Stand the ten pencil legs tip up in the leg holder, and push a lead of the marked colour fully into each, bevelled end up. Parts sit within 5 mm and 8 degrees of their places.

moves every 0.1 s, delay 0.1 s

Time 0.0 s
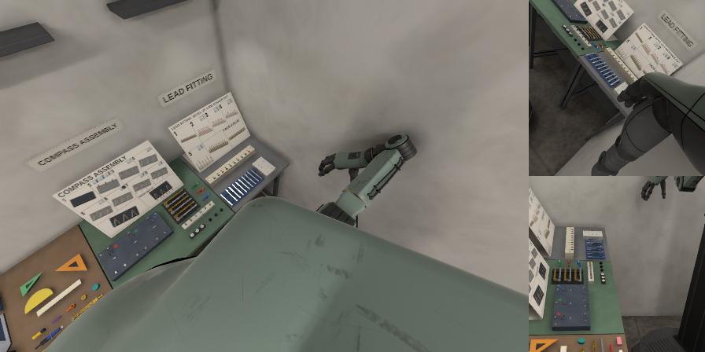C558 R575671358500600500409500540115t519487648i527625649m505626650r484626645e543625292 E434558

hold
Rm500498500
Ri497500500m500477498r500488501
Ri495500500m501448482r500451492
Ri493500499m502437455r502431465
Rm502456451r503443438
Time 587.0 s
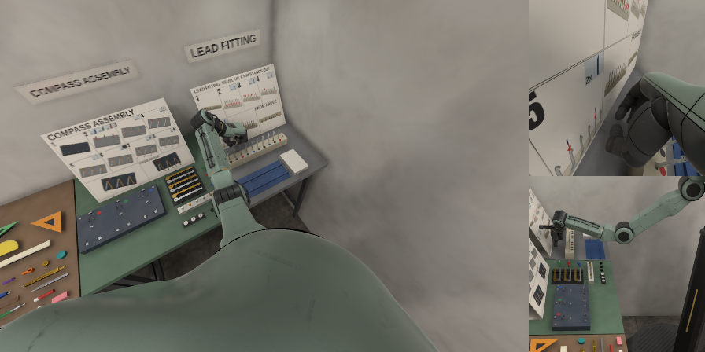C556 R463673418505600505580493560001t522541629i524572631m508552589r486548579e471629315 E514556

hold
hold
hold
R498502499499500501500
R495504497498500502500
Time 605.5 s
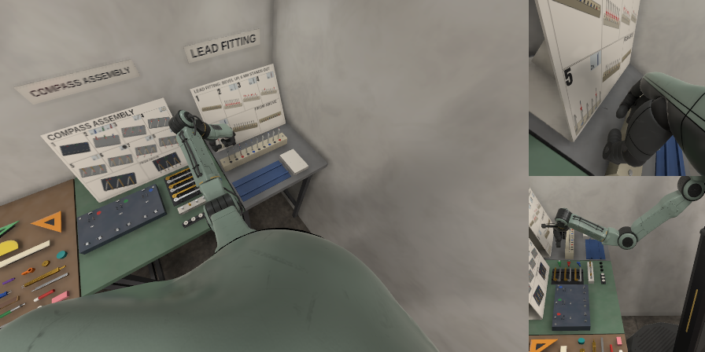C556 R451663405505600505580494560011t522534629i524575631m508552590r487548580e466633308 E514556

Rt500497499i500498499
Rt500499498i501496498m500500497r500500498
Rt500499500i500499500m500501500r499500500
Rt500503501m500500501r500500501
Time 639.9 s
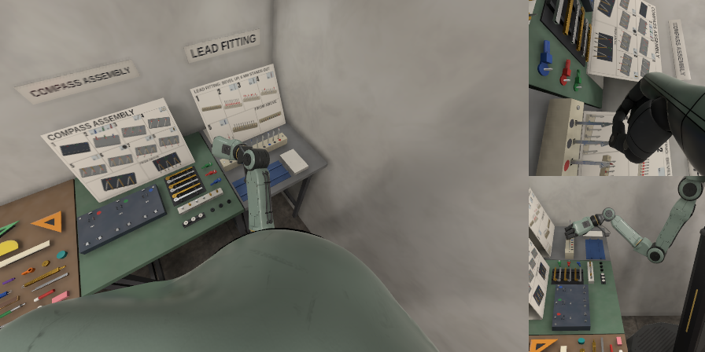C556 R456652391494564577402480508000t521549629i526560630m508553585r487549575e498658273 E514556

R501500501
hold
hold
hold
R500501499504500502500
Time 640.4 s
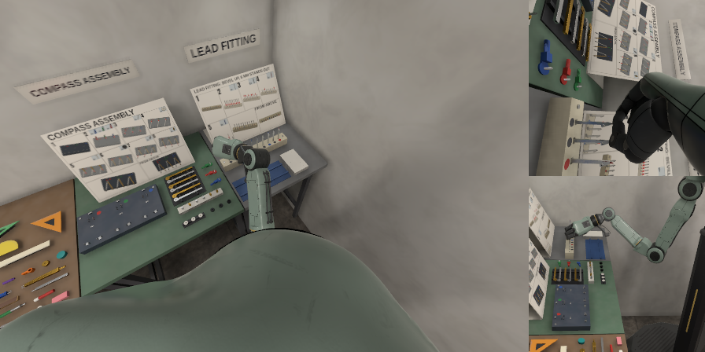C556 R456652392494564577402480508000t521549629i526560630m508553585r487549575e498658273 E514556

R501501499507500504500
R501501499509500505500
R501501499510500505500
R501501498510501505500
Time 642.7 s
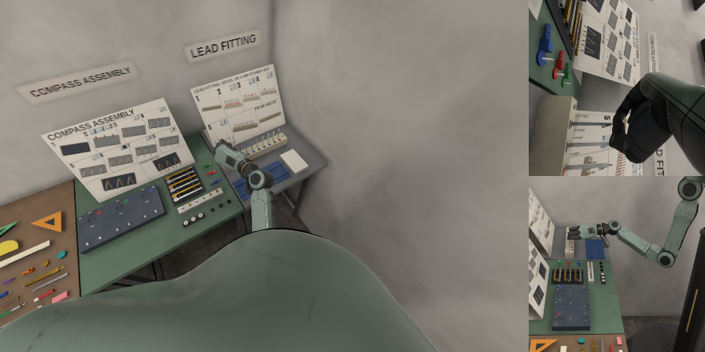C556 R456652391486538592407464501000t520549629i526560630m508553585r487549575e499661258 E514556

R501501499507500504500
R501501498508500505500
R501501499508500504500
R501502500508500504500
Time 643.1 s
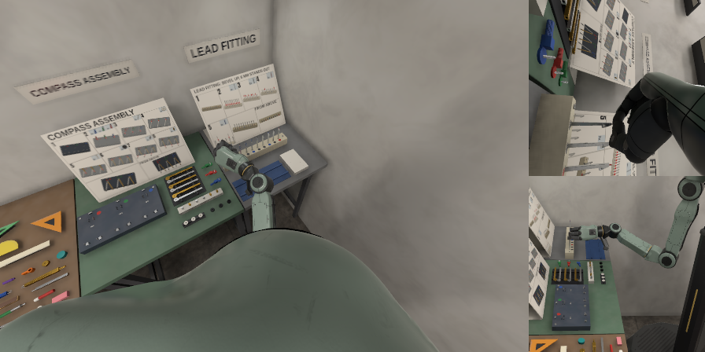C556 R456651390484529594409459497000t520549629i526560630m508553585r487549575e500662255 E514556

R501502500507501504500
R501501499
R500501499501500501500
hold
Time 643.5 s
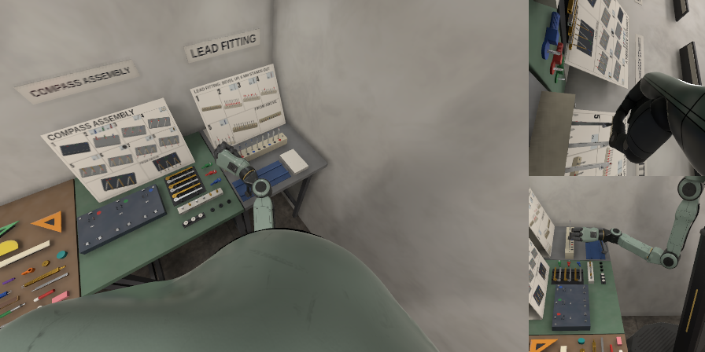C556 R456651390484520597411455494000t520549629i526560630m508553585r487549575e500662253 E514556

hold
R500500501
hold
hold
R501499501
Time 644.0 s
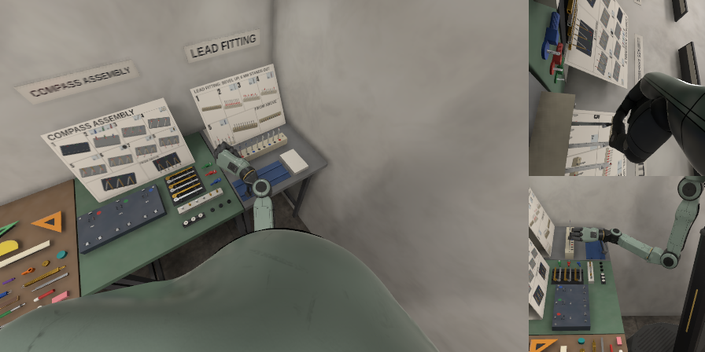C556 R456651390484520597411455494000t520549629i526560630m508553585r487549575e500662253 E514556

hold
R501500502
R500500501
hold
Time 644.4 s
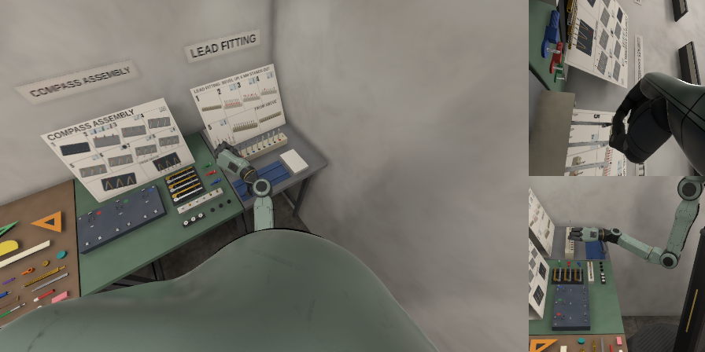C556 R457651391484520597411455494000t520549629i526560630m508553585r487549575e500662254 E514556

hold
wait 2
R500499500
hold
R499500500
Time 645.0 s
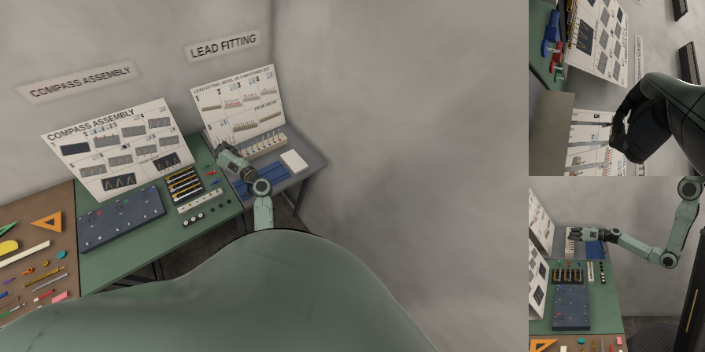C556 R457651391484520597411455494000t520549629i526560630m508553585r487549575e500662254 E514556

R499500499
R499500499
hold
hold
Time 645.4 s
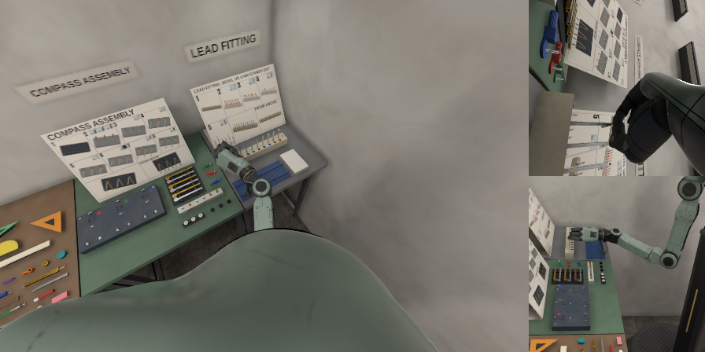C556 R456651391484520597411455494000t520549629i526560630m508553585r487549575e500662254 E514556

R499500500
hold
R499500499
hold
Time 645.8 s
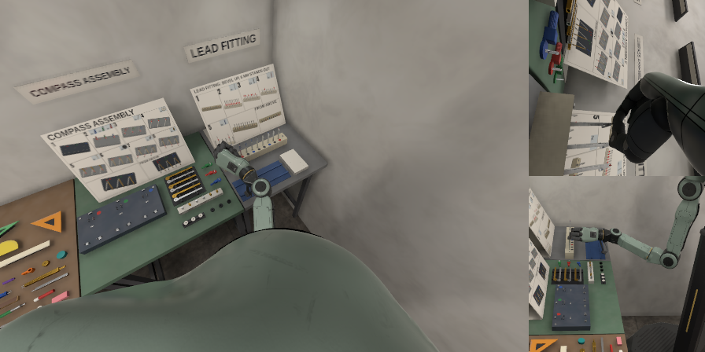C556 R456651391484520597411455494000t520549629i526560630m508553585r487549575e500662254 E514556

hold
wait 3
R501501500
R501501500501500500500
R502501500502500501500
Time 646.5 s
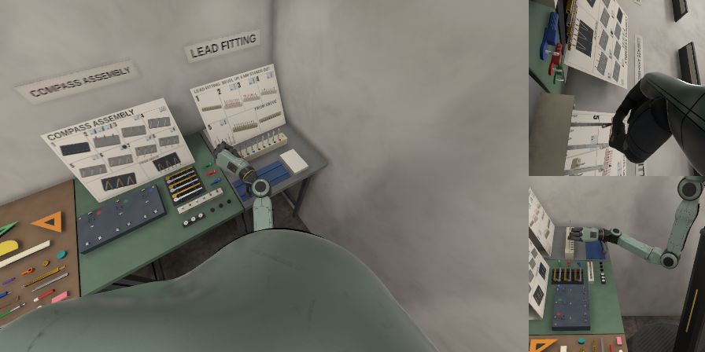C556 R456651390484520597411455494000t520549629i526560630m508553585r487549575e500662253 E514556

R501501500502500501500
R501501500
R500502500
hold
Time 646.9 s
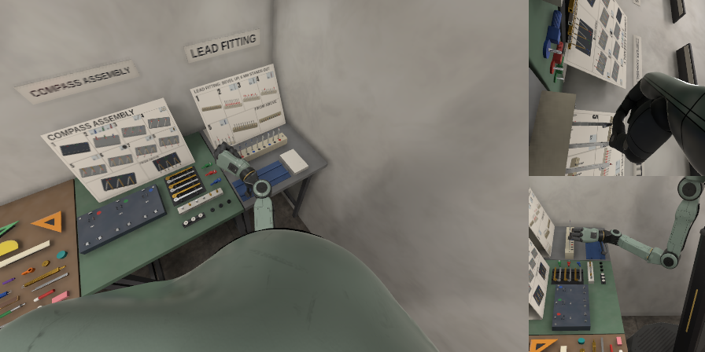C556 R456651390483517597411454493000t520549629i526560630m508553585r487549575e500662253 E514556

hold
hold
R500501501
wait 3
Rm500500499
Rr500500499
Rm500500498
Rr500500498
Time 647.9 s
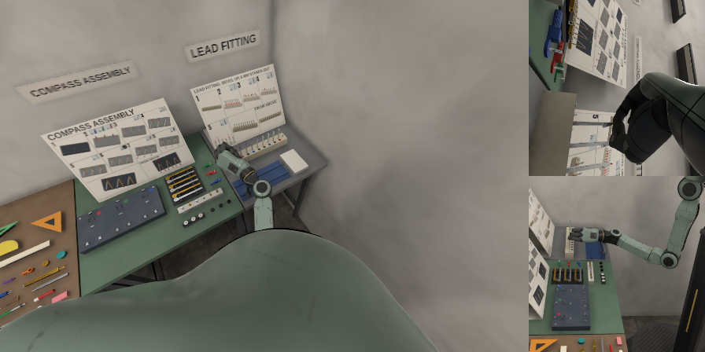C556 R456651391483517597411454493000t520549629i526560630m508553584r487549575e500662253 E514556

Rm500500498
Rr500501498
Rt502503499
Rt500501500i500499500r500500501
Rt500499500i500501500m500500501
hold
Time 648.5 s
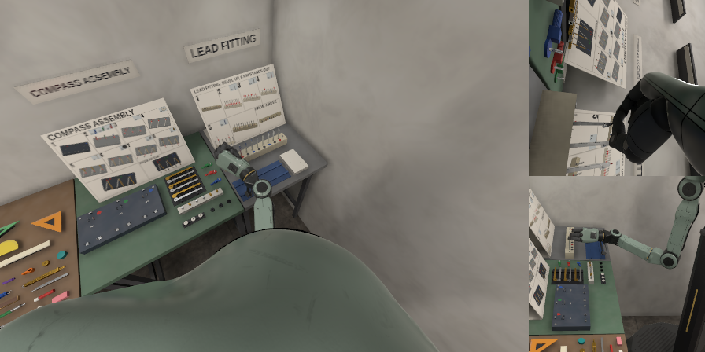C556 R456652391483517597411454493000t520549629i526560630m508553582r487550573e500662253 E514556

Rt501498500i500501500
Ri500501501
Rt500496500i499503501
Rt500494499i498509500m500500502r500499502
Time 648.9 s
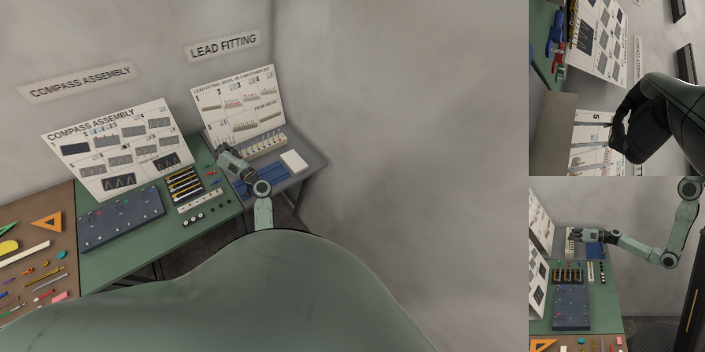C556 R456652391483517597411454493000t521547629i526561630m508553583r487550574e500662253 E514556

Rt501494500i499509500m500500503r500499504
Rt501497500r500499504
Rt501500500m499500503r500500503
Rr500500502
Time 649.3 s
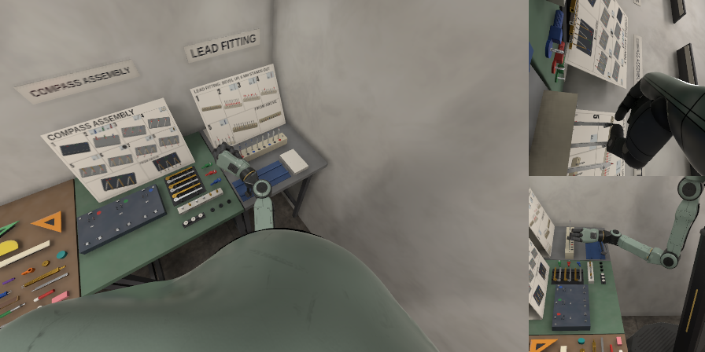C556 R456652391483517597411454493001t521541629i524570631m508553586r487548578e500662253 E514556

Rm500500503
hold
hold
R500499500
R501498500
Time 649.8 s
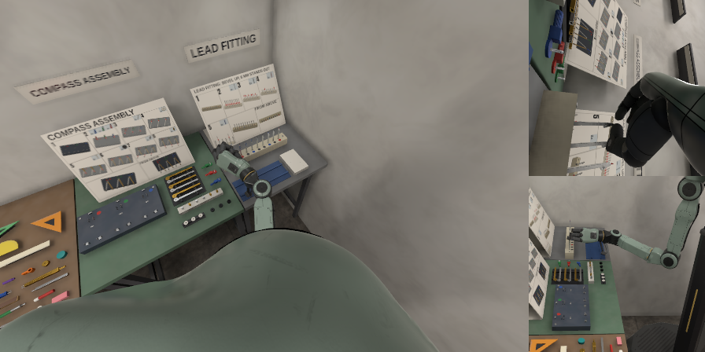C556 R456652391483517597411454493001t522542629i524571631m508553589r487548579e500662253 E514556

R501496500
R500495500
R500493500
R500493500
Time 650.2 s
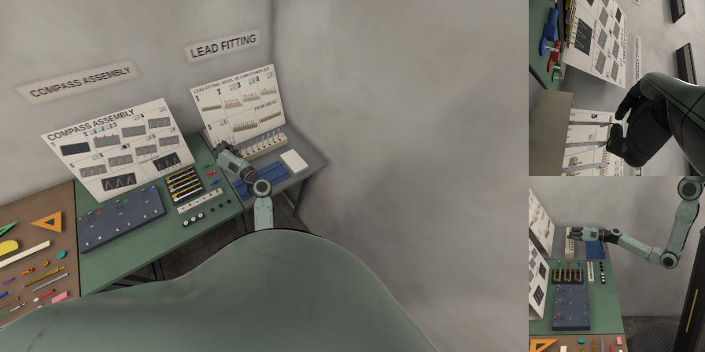C556 R457650391483517597411454493001t522542629i524571631m508553589r487548579e500662254 E514556

R500494500
R500496500
hold
hold
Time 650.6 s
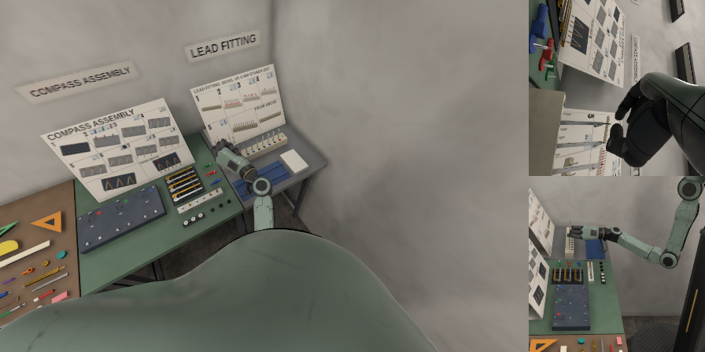C556 R457648391483517597411454493001t522542629i524571631m508553589r487548579e500662254 E514556

hold
R500499500496500500500t500503500i500496500
R500498500492499500500t500505500i500495500
R500498500488498500500i500495500
R500498501484498500500t501504500i501494499
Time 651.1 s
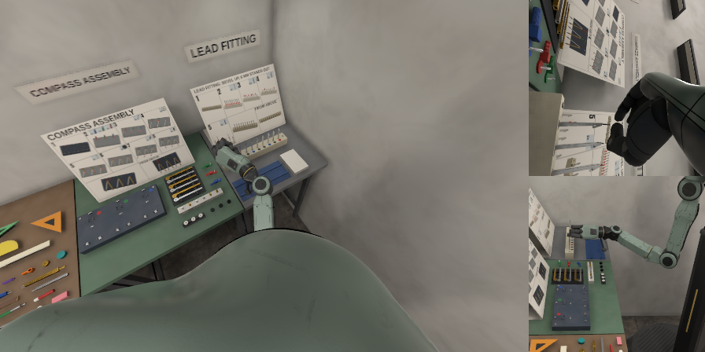C556 R457647391483523596411454495000t522545629i524568631m508553589r487548579e500662255 E514556

R500497502482498499500t500503500
R501497502479498499500t500501500i500499500
R501498502476497499500t501506497i501494497m500500499r500500499
R501497502473497499500t502514492i503486492m500500496r500500497
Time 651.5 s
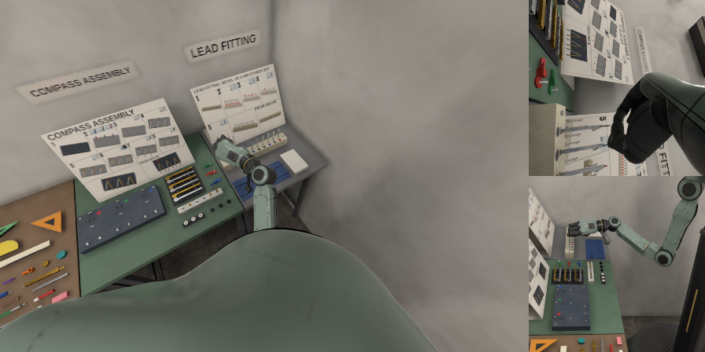C556 R457648391480548586411455505000t522548629i525564631m508553589r487548579e500661263 E514556

R501497503471497499500t504521487i505480486r500500496
R500497503470497499500t504522485i505479484m500500496r500500496
R500498503470497499500i505479484m500500496r500500497
R501498504470497499500t504521486m500500496r500500497
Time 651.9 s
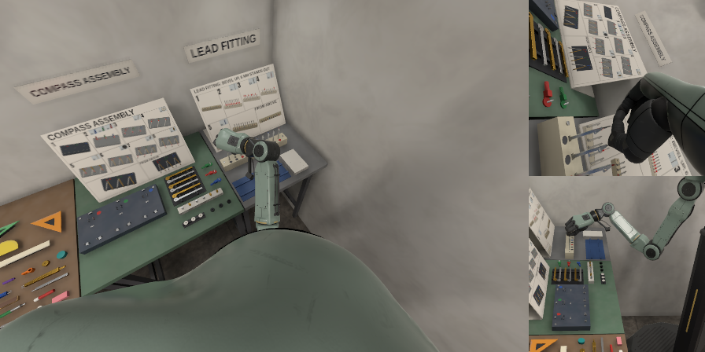C556 R457648390478579558410461518000t522550628i525562630m508553585r487548575e500655282 E514556

R500498504470496499500m500500496r500500497
R500498503473496499500m500500496r500501497
R500499502478497500500m500500496r500501497
R500503502486499500500r500501497
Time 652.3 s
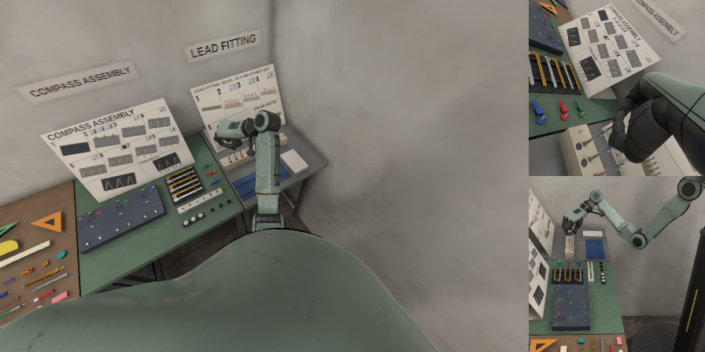C556 R457648390477596518408473528000t522550627i525562630m508553579r487549571e500645302 E514556

R499506502493500500500m500501498r500501498
R498506502r500501498
R499503501m500501499r500502499
R500501500500500499500
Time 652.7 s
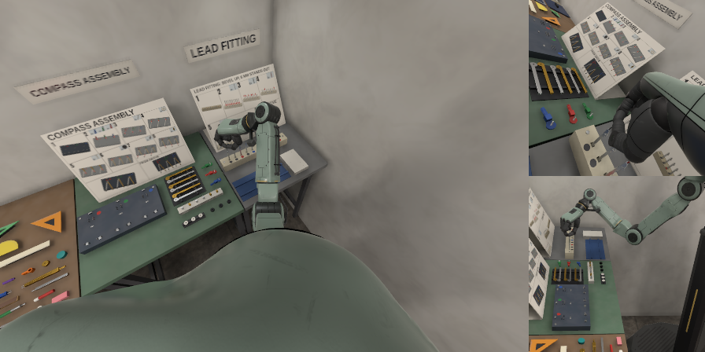C556 R456650391477597504408477531000t522550627i525562630m508554576r487550568e500641307 E514556

hold
hold
R500501500
R500502500
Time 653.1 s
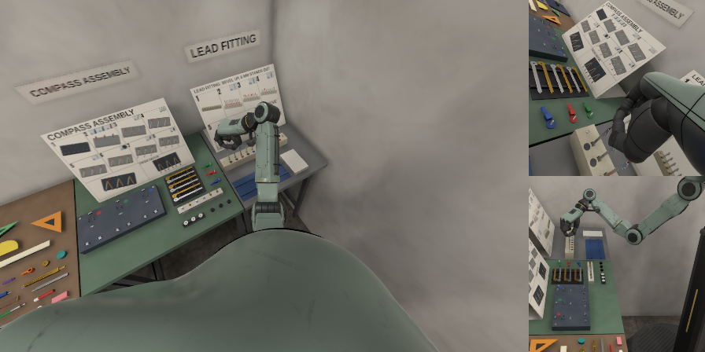C556 R456651391478597504408478531000t522550627i525562630m508554576r487552568e500641308 E514556

R501503500
hold
R501502500
R500502500
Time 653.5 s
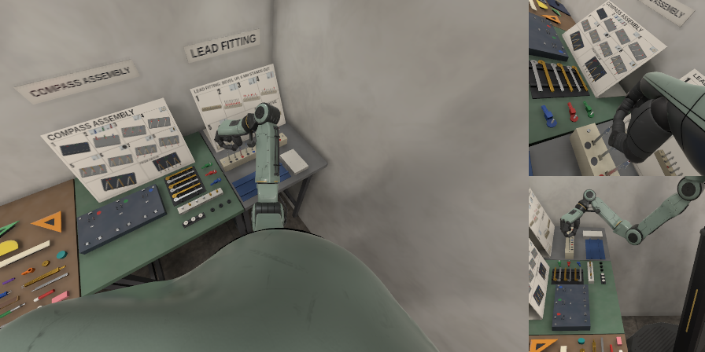C556 R457652391478597504408478531000t522550627i525562630m508554576r487552568e500641307 E514556

R500504500
R500506500
R500507499
R499508499
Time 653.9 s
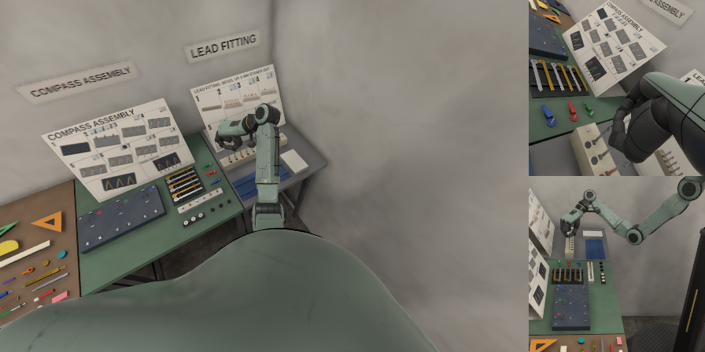C556 R457652391477597504408477531000t522550627i525562630m508554576r487552568e500641307 E514556

R497508499
R496508499i504480486
R496508499
R496508499t504521487
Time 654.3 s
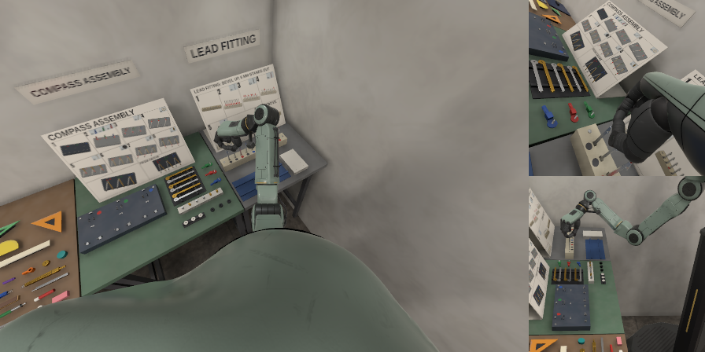C556 R456652391477597504408477531000t522550627i526562629m508554576r487552568e499642307 E514556

Ri504480486
hold
hold
hold
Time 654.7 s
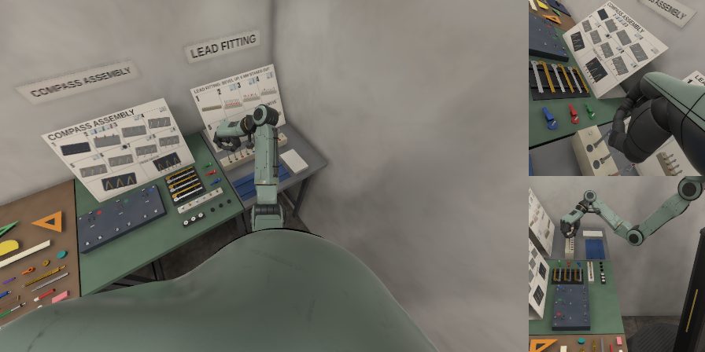C556 R455652390477597504408477531000t522550627i526562629m508554576r487552568e499642307 E514556

hold
R499508501499500500500
R498508501
hold
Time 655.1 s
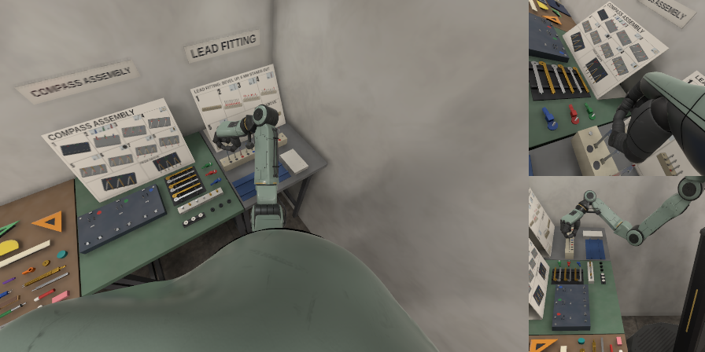C556 R455652390477597504408477531000t522550627i526562629m508554576r487552568e499642307 E514556

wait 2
R499508501
hold
R498508501
hold
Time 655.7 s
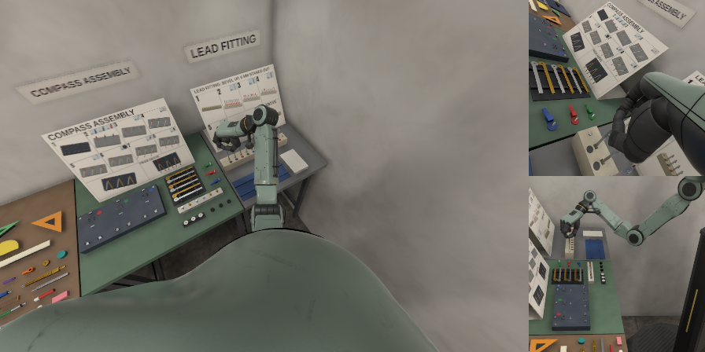C556 R455652390477597504408477531000t522550627i526562629m508554576r487552568e499642307 E514556

hold
R499509501
R500510501
R501511501
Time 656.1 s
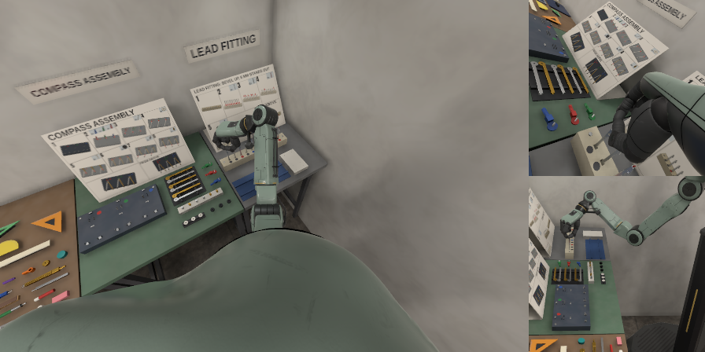C556 R455652390477597504408477531000t522550627i526562629m508554576r487552568e499642307 E514556

R501513501
R501514501
R501514501
R501514501
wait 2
R500511500
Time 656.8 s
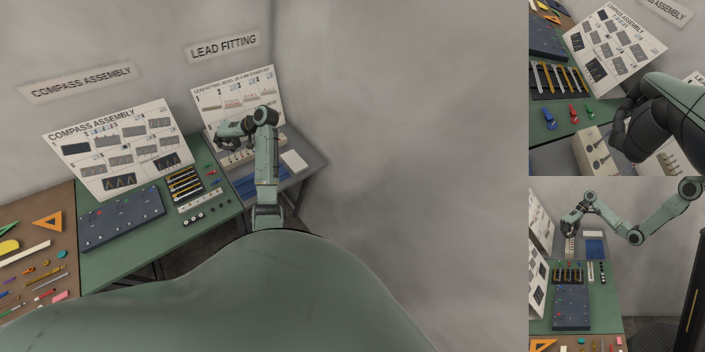C556 R455652391477597505408476531000t522550627i526562629m508554576r487552568e499642307 E514556

R500509500
hold
R501510501
hold
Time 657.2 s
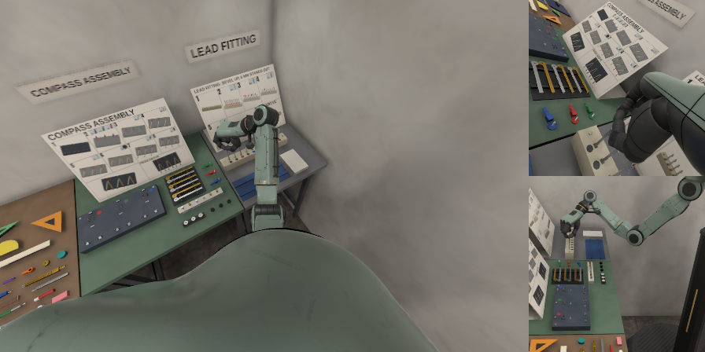C556 R455652390477597504408477531000t522550627i526562629m508554576r487552568e499642307 E514556

R501510501
hold
R501510501
hold
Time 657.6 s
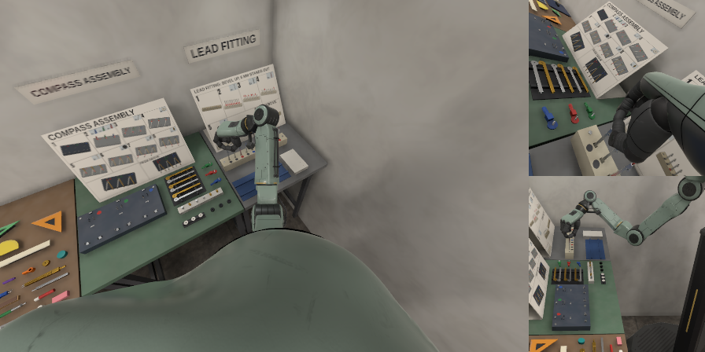C556 R455652390477597504408477531000t522550627i526562629m508554576r487552568e499642307 E514556

hold
hold
R501510501
hold
hold
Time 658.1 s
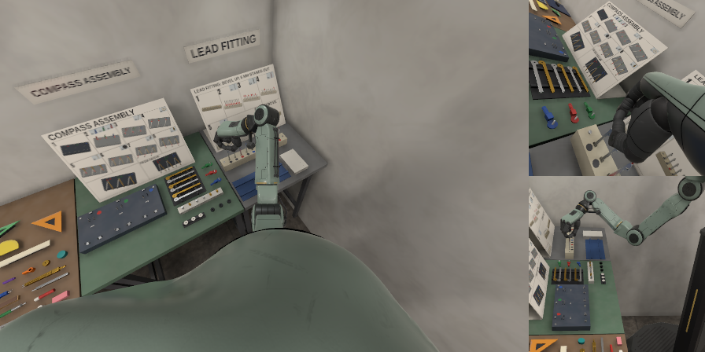C556 R456652391477597504408477531000t522550627i526562629m508554576r487552568e500642307 E514556

hold
R500510501
hold
R501510501
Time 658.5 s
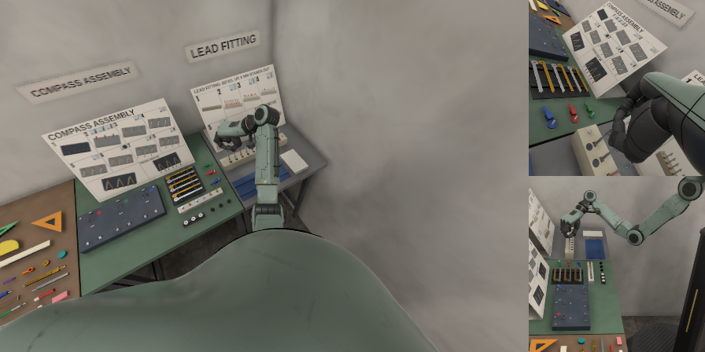C556 R456652391477597504408477531000t522550627i526562629m508554576r487552568e500642307 E514556

hold
R501510501
hold
hold
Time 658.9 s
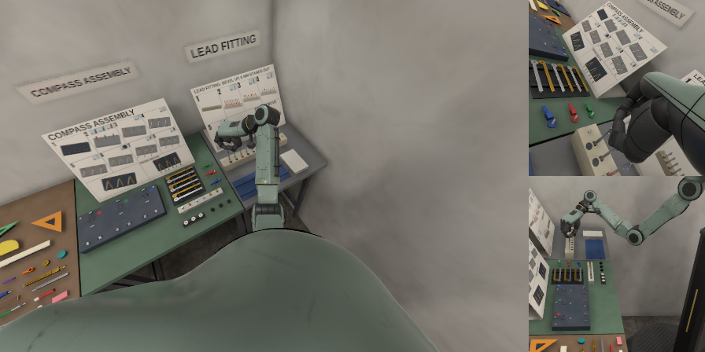C556 R456652391477597504408477531000t522550627i526562629m508554576r487552568e500642307 E514556

R501510502
hold
hold
hold
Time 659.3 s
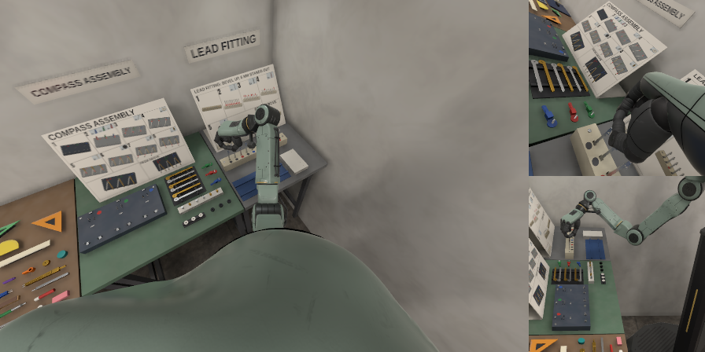C556 R456652391477597504408477531000t522550627i526562629m508554576r487552568e500642307 E514556

hold
R501510502
hold
hold
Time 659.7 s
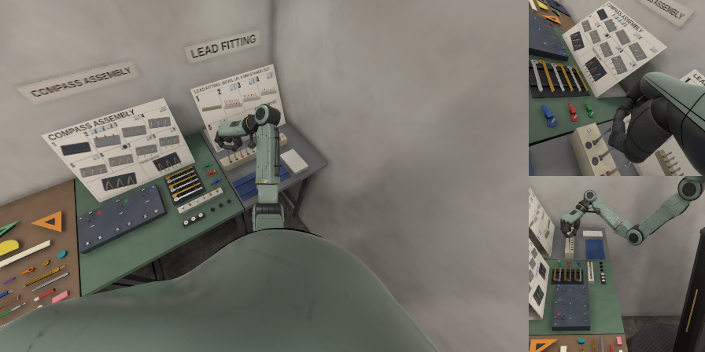C556 R457652391477597504408477531000t522550627i526562629m508554576r487552568e500642307 E514556

hold
R500510501
hold
hold
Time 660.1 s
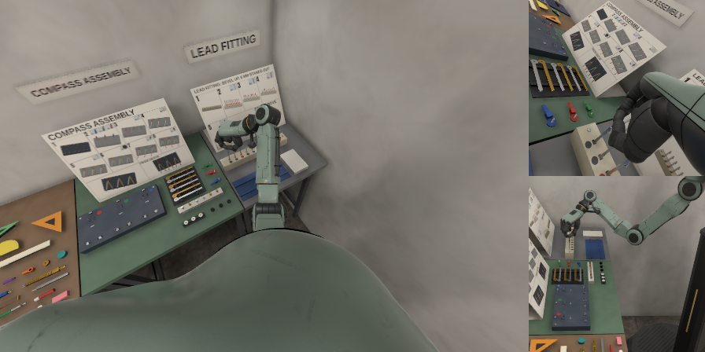C556 R457652391477597504408477531000t522550627i526562629m508554576r487552568e500641308 E514556

R498508500
R496506499
R494505498
R494504498
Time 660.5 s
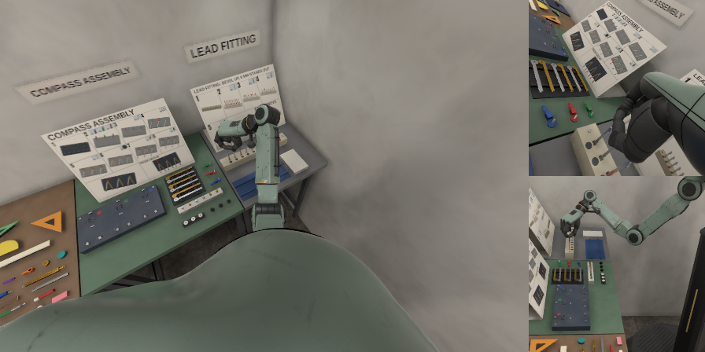C556 R456652390477597504408477531000t522550627i526562629m508554576r487552568e500641307 E514556

hold
R498504500
R499506500
R499508501
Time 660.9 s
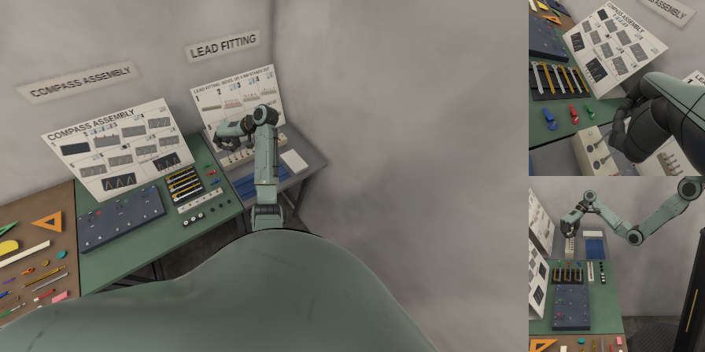C556 R455652390477597504408477531000t522550627i526562629m508554576r487552568e499642307 E514556

R500509501
R500511501
R500513501
R500514501
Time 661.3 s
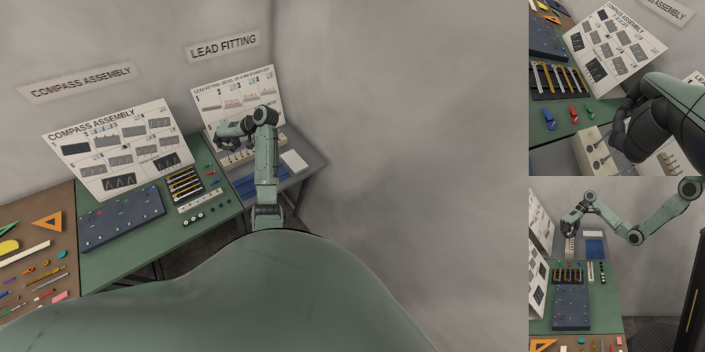C556 R455652390477597504408477531000t522550627i526562629m508554576r487552568e499642307 E514556

R500515501
R500516501
hold
hold
R500512500
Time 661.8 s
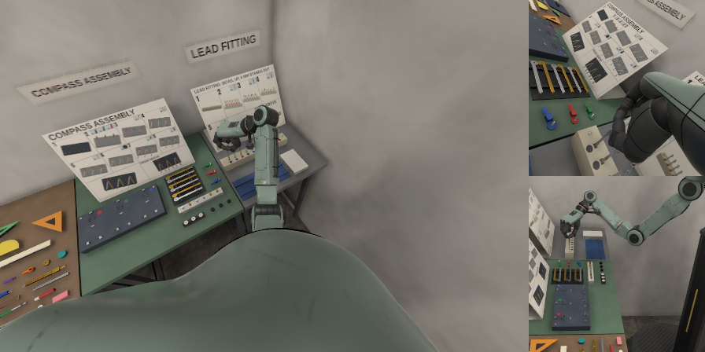C556 R455652391477597505408476530000t522550627i526562629m508554576r487552568e499642307 E514556

R500508500
hold
R500510501
R501510501
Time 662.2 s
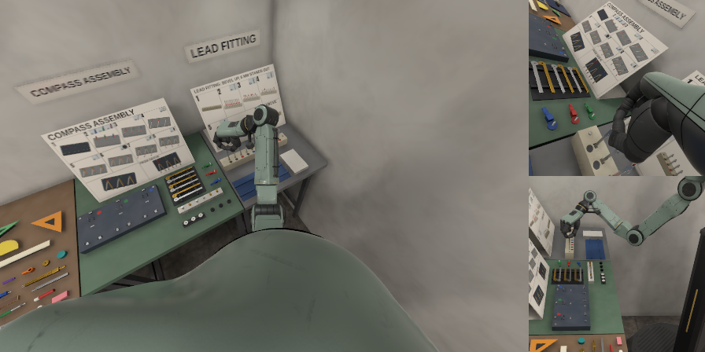C556 R455652390477597504408477531000t522550627i526562629m508554576r487552568e499642306 E514556

hold
R501510501
R501510501
hold
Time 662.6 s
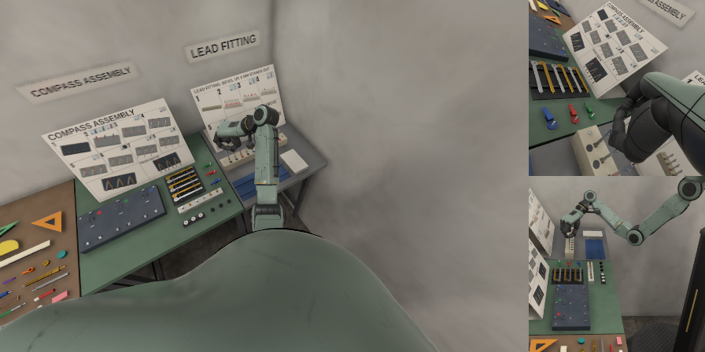C556 R455652390477597504408477531000t522550627i526562629m508554576r487552568e499642307 E514556

hold
R501510501
hold
R501510501
hold
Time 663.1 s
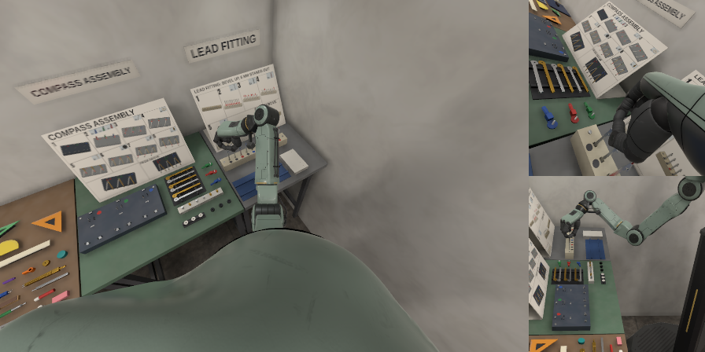C556 R456652391477597504408477531000t522550627i526562629m508554576r487552568e500642307 E514556

hold
R501510501
hold
R501510501
hold
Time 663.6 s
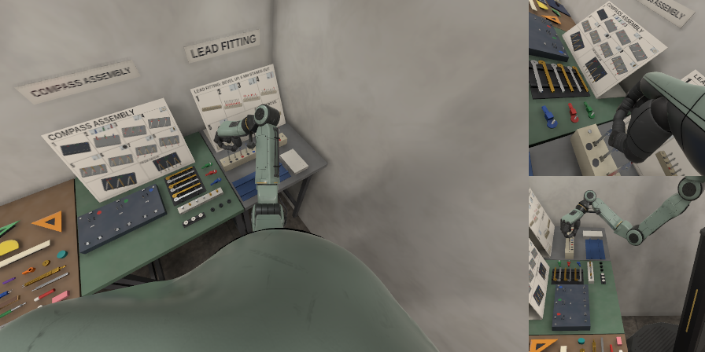C556 R456652391477597504408477531000t522550627i526562629m508554576r487552568e500642307 E514556

hold
hold
R501510502
hold
hold
